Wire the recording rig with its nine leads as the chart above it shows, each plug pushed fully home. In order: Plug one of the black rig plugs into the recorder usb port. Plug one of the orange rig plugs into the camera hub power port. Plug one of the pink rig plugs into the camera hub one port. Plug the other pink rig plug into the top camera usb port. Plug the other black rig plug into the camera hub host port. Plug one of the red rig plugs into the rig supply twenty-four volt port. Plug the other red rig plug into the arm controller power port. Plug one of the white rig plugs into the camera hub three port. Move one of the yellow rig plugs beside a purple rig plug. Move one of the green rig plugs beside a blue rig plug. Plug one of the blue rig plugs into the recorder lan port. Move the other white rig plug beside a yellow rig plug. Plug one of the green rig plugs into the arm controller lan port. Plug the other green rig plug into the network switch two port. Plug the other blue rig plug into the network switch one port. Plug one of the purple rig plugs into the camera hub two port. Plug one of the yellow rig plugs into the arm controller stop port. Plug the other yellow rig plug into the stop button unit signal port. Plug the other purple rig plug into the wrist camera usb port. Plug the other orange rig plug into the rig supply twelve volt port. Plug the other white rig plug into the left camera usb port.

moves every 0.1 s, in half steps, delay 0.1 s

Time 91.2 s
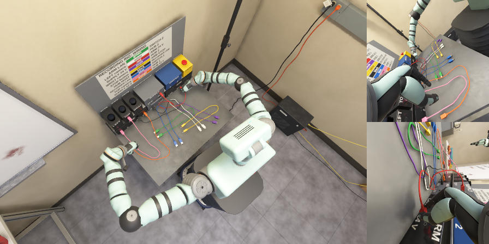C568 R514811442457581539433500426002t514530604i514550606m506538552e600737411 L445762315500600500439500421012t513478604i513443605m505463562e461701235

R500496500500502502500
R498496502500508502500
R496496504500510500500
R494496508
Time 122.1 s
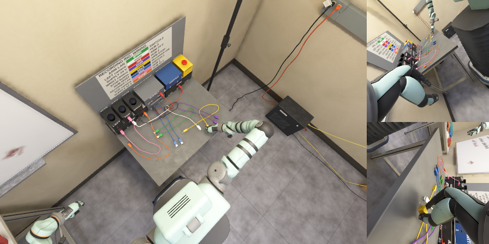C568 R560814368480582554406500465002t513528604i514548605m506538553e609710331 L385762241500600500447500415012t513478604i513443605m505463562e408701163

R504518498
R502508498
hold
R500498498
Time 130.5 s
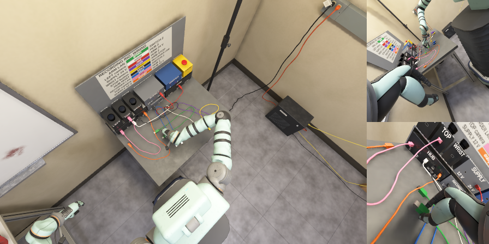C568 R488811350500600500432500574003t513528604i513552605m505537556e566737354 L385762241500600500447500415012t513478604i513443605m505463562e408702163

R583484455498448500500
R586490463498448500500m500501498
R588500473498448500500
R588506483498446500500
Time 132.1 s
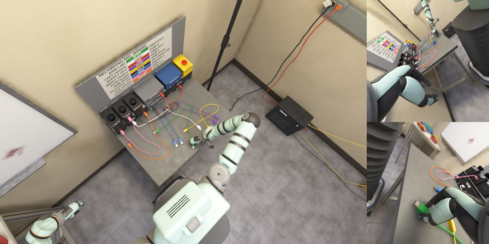C568 R533818339500600500401500486004t512528604i513552605m505538553e595713342 L385762241500600500447500415012t513478604i513443605m505463562e408702163

hold
hold
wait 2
R500498498
hold
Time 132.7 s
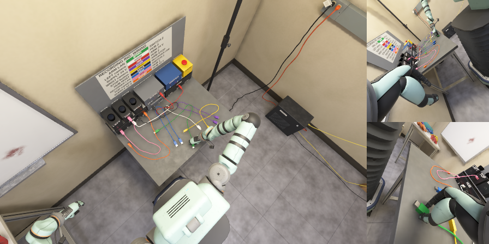C568 R533818338500600500401500486004t512528604i513552605m505538553e595713342 L385762241500600500447500415012t513478604i513443605m505463562e408701163

hold
Rt502516494i503484494
Rt501508498i501492498
Rt500499500i500501500
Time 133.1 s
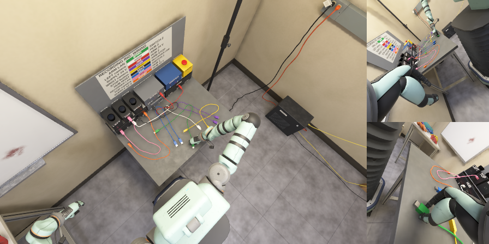C568 R533818338500600500401500486004t513528604i513552605m505538553e595713342 L385762241500600500447500415012t513478604i513443605m505463562e408701163

hold
Rt500499500i500501500
Rt500498500i500502500
Rt500497500i500503500
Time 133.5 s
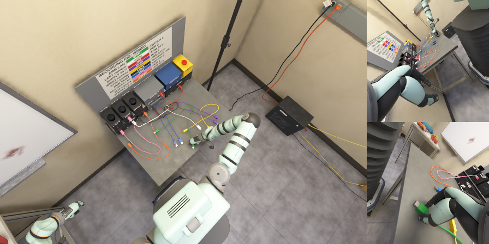C568 R533818338500600500401500486007t512526605i513554605m505538553e595713342 L385762241500600500447500415012t513478604i513443605m505463562e408701163

Rt500497500i500503500
Rt500496500i500501500m500499503
Rm500499506
Rm500498506
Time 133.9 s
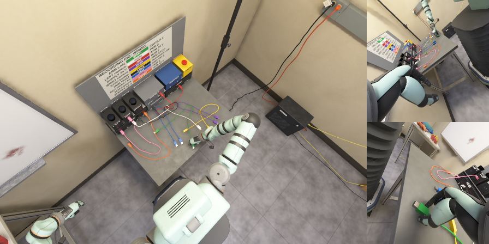C568 R533818338500600500401500486012t512523605i513557605m505537554e595713342 L385762241500600500447500415012t513478604i513443605m505463562e408701163

Rm500500505
Rm500500504
Rm500501503e504504498
hold
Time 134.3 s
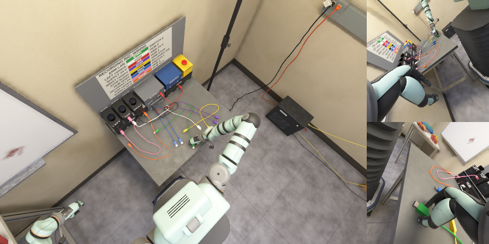C568 R533818338500600500401500486013t512521605i513557605m505536560e595713342 L385762241500600500447500415012t513478604i513443605m505463562e408701163

hold
Rm500500501e504506498
hold
hold
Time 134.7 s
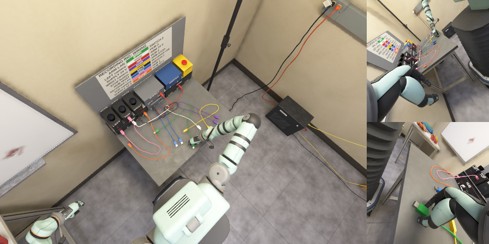C568 R533818338500600500401500486013t512521605i513557605m505536562e597714342 L385762241500600500447500415012t513478604i513443605m505463562e408702163

Re506506498
hold
hold
Re506506498
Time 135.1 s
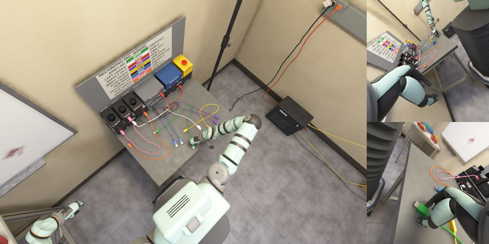C568 R533818338500600500401500486013t512521605i513557605m505536562e597714341 L385762241500600500447500415012t513478604i513443605m505463562e408701163

hold
Re504508498
Re510506496
Re508510496
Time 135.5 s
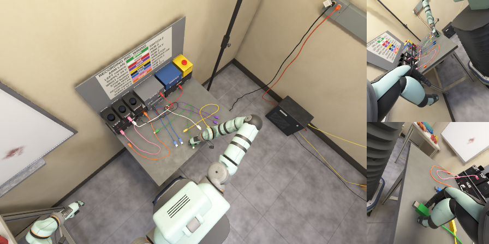C568 R533818338500600500401500486013t512521605i513557605m505536562e599716340 L385762241500600500447500415012t513478604i513443605m505463562e408701163

Re512510496
R500496498e514512492 L502500500502500502500e500502500
R500484498e514500492 L506514508506504508500e496500500
R500470500e512486488 L510528518510510516500e494502500
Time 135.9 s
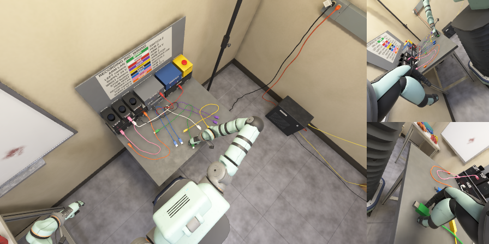C568 R533818338500600499401500486013t512521605i513557605m505536562e601717339 L385762241500600500447500415012t513478604i513443605m505463562e408702163

R498454504500496500500 L514544526516512524500
R496440514500494500500 L516556532522514530500
R488426526500490500500 L516560534524516532500
R482416536500484500500 L518560534524516532500
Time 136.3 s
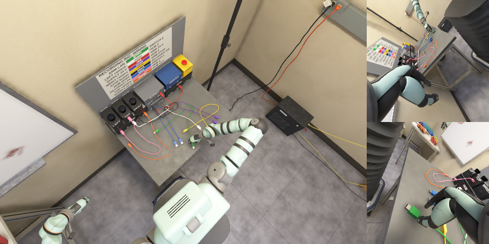C568 R532809340500600500401500484013t512521605i513557605m505536562e604712335 L387772247484598512440500420012t513478604i513443605m505463562e407703164

R479410544500482500500 L516560536526516530500
R479406548500482500500 L514558534526516528500
R479406548500482500500 L514548526522514524500
R479406548500480502500 L510534518518510518500
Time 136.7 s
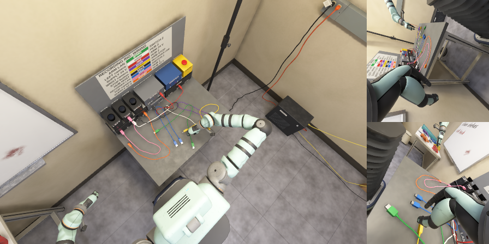C568 R528789349500600500404500472013t512521605i513557605m505536562e606707332 L390786256466588533430500428012t513478604i513443605m505463562e404707168

R479406548498480502500 L506518510510506510500
R479410546498482500500
R482426538500486500500 L502496500502500500500
R488444528500490500500
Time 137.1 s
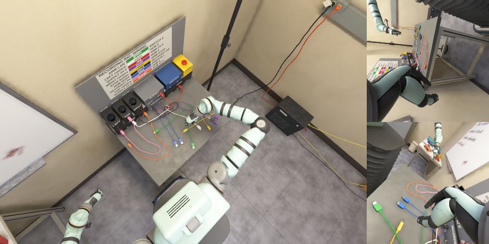C568 R523769360500600500409500458013t512521605i513557605m505536562e603707335 L391791259461582541427499432012t513478604i513443605m505463562e402711169

R492468516500494500500
R498488504
hold
hold
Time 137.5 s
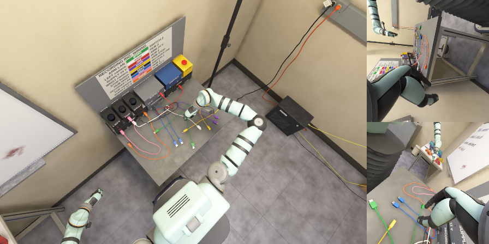C568 R521762364500600500412500453013t512521605i513557605m505536562e600707337 L391791259461582542427500432012t513478604i513443605m505463562e402711168

hold
hold
L500500498
hold
L500498498
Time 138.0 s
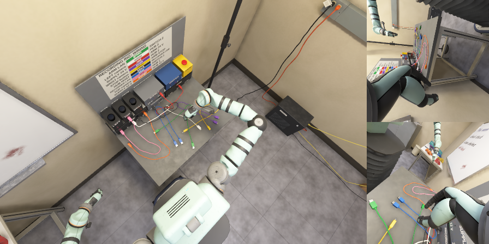C568 R521762364500600500412500453013t512521605i513557605m505536562e600707337 L391791259461582542427500432012t513478604i513443605m505463562e402711168

L500496498
hold
hold
B500498500
B500493501
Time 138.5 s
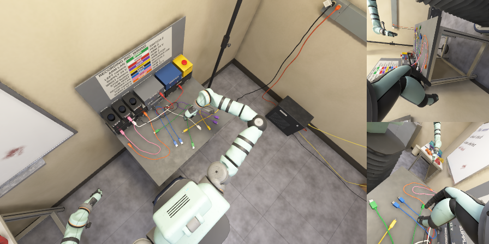C568 R521762364500600500412500453013t512521605i513557605m505536562e600707337 L391791259461582542427500432012t513478604i513443605m505463562e402711168

B500486501
B499479502
B499472502
B499464503
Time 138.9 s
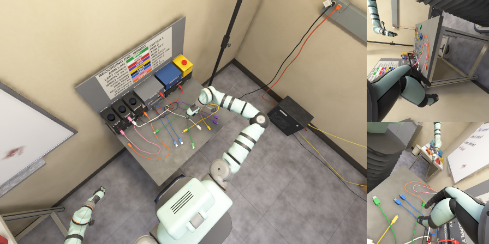C568 R525762368500600500412500453013t512521605i513557605m505536562e604707341 L395791263461582542427500431012t513478604i513443605m505463562e407711172

B499458504
R504498502 B499452504
B499447504
B498442505
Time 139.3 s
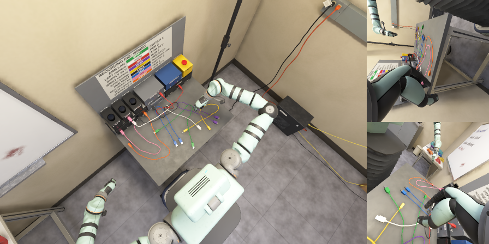C568 R539762382500600500412500452013t512521605i513557605m505536562e616707354 L410791275460582541428500431012t513478604i513443605m505463562e421711183

B498438505
B498435505
B498432506
B499430506
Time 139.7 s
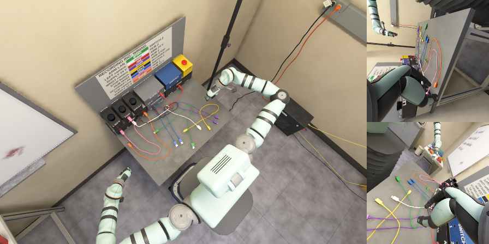C568 R557762401500600500413500451013t512521605i513557605m505536562e635707374 L430791291460582541429500429012t513478604i513443605m505463562e442711199

B499429506
B498429506
B498430506
B498432506
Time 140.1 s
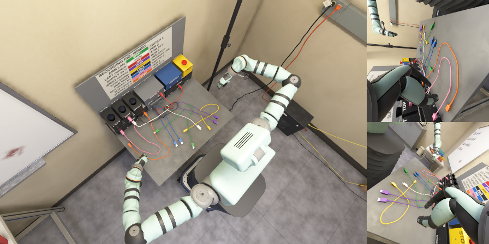C568 R577762423500600500414500449013t512521605i513557605m505536562e655707397 L452791311459582540430500428012t513478604i513443605m505463562e465711218

B498434505
B499436505
B499440505
B498445505
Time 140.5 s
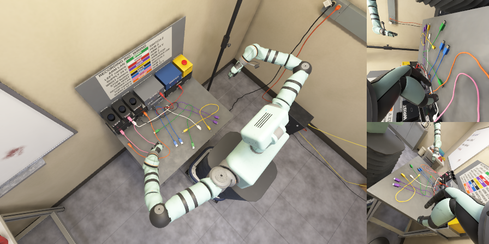C568 R596762443500600500415499447013t512521605i513557605m505536562e674707419 L472791329458582539432500427012t513478604i513443605m505463562e487711237

B498449504
B499455504
B499461503
B499468502
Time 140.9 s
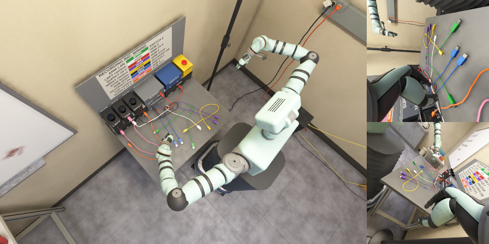C568 R609762458499600500416499446013t512521605i513557605m505536562e688707436 L487790343458582538433500426012t513478604i513443605m505463562e504711252

B500475502
B500482502
B500490501
hold
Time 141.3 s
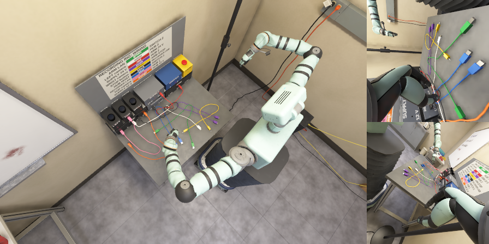C568 R615762466500600500416499446013t512521605i513557605m505536562e696707445 L494791350457582538433500426012t513478604i513443605m505463562e513711259

hold
hold
hold
hold
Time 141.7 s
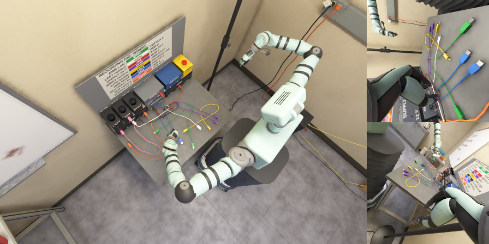C568 R615762465500600500416500446013t512521605i513557605m505536562e696707445 L494791349458582538433500426012t513478604i513443605m505463562e513711260

L508500502500484500500
L514506502500466500500
L516508502502452500500e491452546
L516508500502444500500e487458558
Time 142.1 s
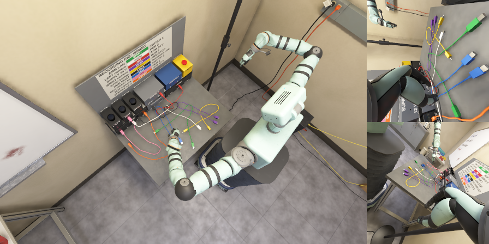C568 R615762465500600500416500446013t512521605i513557605m505536562e696707445 L495792350452582531447501416012t513478604i513443605m505463562e513708262

L514512496498440500500e485482548
L514514498498438500500e480514536
L516514498498438502500e476536538
L518514498498438502500e472542542
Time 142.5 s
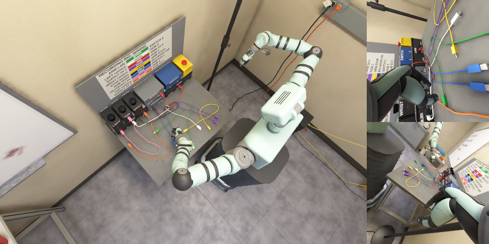C568 R615762465500600500416500446013t512521605i513557605m505536562e696708445 L498795349443582507490501401012t513478604i513443605m505463562e510704272

L516514498498438500500
L516514500500438500500
L516512502500438500500
L516512502500438500500
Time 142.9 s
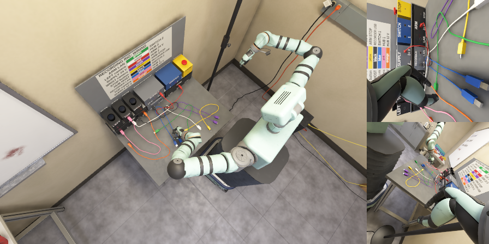C568 R615762465500600500416500446013t512521605i513557605m505536562e696707445 L501798348447582480536500407012t513478604i513443605m505463562e504712284

L514514502500438502500e491532588
L514514500500438500500e499524588
L514512500500438500500e505518584
L512512500500436500500
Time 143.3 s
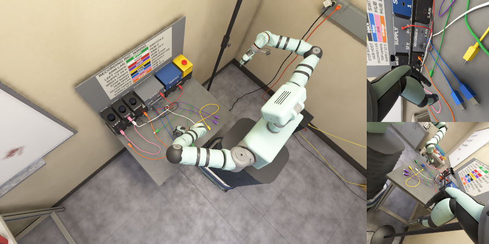C568 R615762465500600500416500446013t512521605i513557605m505536562e696707445 L504802348461582458574500433012t513478604i513443605m505463562e502718301

L510512500500436500500
L510510500500438498500
L508508498500438498500e517492558
L506508498500436500500e517490552
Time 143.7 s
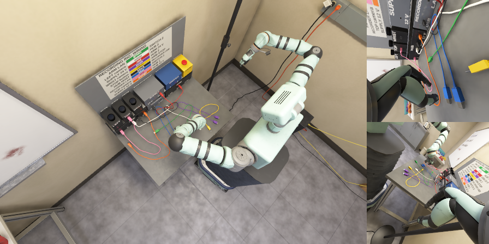C568 R615762465500600500416500446013t512521605i513557605m505536562e696707445 L507804347485582445597500474012t513478604i513443605m505463562e504720316

L506508498500436500500e514498542
L506508496500438498500
L506508496500440498500
L506508496500442500500
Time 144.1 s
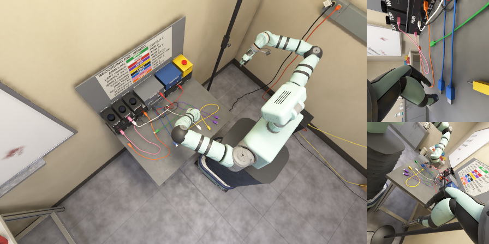C568 R615762465500600500416500446013t512521605i513557605m505536562e696707445 L509807347512582444598500522012t513478604i513443605m505463562e507718325

L504504496500450500500
L504502496502460500500
L502502496502478500500
L500500496500492500500
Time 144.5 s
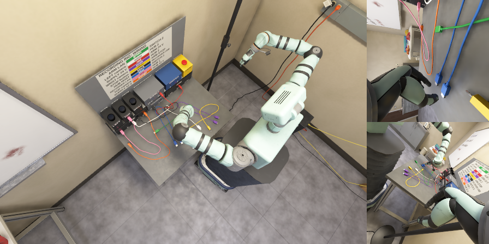C568 R615762465500600500416500446013t512521605i513557605m505536562e696707445 L510808347531582452584500554012t513478604i513443605m505463562e509719328

hold
hold
L502514496
L502530496
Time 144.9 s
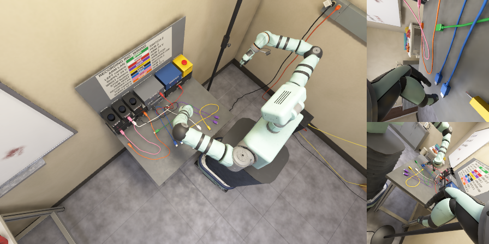C568 R615762465500600500416500446013t512521605i513557605m505536562e696707445 L510809347531582452583500555012t513478604i513443605m505463562e509719328

L500534498
L500532498e498536500
L500526496e498530498
L502518496
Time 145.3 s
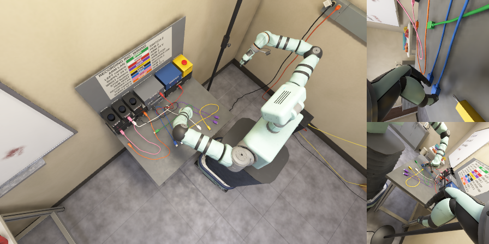C568 R615762465500600500416500446013t512521605i513557605m505536562e696707445 L510816347531582452583500555012t513478604i513443605m505463562e509726329

hold
L500500498
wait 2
Lt500498500i500503500
Lt500496500i500505500
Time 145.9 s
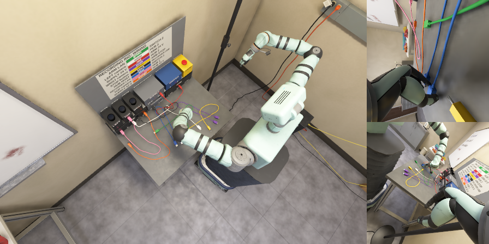C568 R615762465500600500416500446013t512521605i513557605m505536562e696707445 L510818347531582452583500555012t513478604i513443605m505463562e509728329

Li500505500
Lt500496500i501506500
Lt500497500i501506500
Lt500498500i500504499
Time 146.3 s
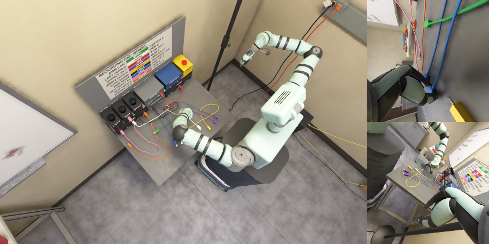C568 R615762465500600500416500446013t512521605i513557605m505536562e696707445 L510818347531582452583500555007t513475604i513448606m505463562e509728329

Lt501492497i502510496m500500499
Lt502485495i503515494m500500497
L500496498t502482494i503516494
L500486498500502500500i502516494m500500497
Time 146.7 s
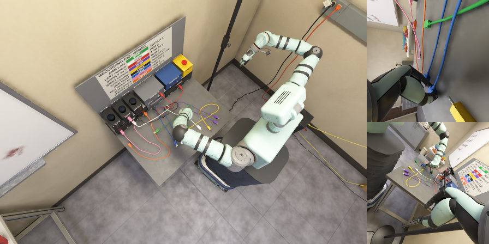C568 R615762465500600500416500446013t512521605i513557605m505536562e696707445 L510818347531582452583500555005t513474604i514450605m505463560e509728329

L498474500500508500500m500500497
L492462506500520500500
L486454514500534498500m500500497
L480450520500548498500
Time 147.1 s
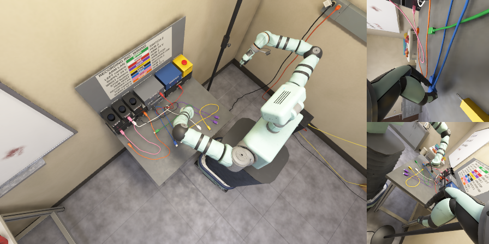C568 R615762465500600500416500446013t512521605i513557605m505536562e696707445 L509812348526582449589500545005t513474604i513450605m505463557e509724329

L476452522500558500500
L476462524500562500500m500500498e492490478
L478470526500564500500
L482482524502564500500
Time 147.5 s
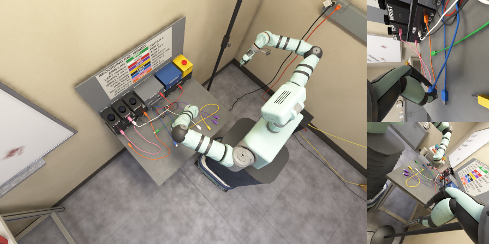C568 R615762465500600500416499446013t512521605i513557605m505536562e696707445 L503803354502582442600499503005t513474604i513450605m505463555e508718326

L484492524502562500500m500499498
L486496526500562500500
L486496526500564502500
L486498524502564500500
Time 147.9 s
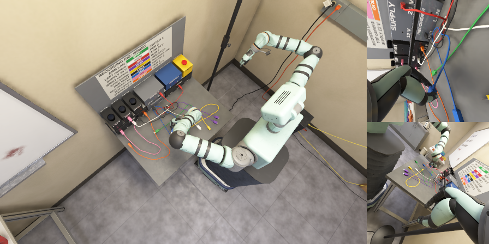C568 R615762465500600500416499446013t512521605i513557605m505536562e696707445 L498801360475582448590500456005t513474604i513450605m505462553e505720319

L484498522502564500500
L484498522502564500500
L484498522502564500500
L484498522500564500500e495488452
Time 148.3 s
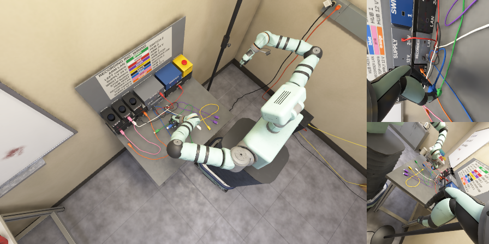C568 R615762465500600500416499446013t512521605i513557605m505536562e696707445 L494801368451582469554500416005t513474604i513450605m505462552e502721305

L482498522500564498500e500484458
L482498526502566498500e500486458
L482500528502566498500e500492466
L480504534502564498500e500496482
